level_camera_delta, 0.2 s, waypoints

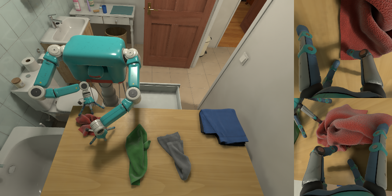R -388 1004 541, 24 70 -67, -40 70 59, 40, tips 0 -27 123, 92 0 112, 0 26 123, -92 0 112. L -279 1026 362, -8 99 9, -62 -12 77, 29, tips 0 22 123, 93 0 111, 0 -21 123, -96 0 108. Base. Camera 1881, 4 82 57, 100 -4 0

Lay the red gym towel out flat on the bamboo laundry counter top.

R500500500500500500501t500500501i504500496m500500500r496500496 L499503501501500500491t500495500i503500496m500503501r500500500 B500500500
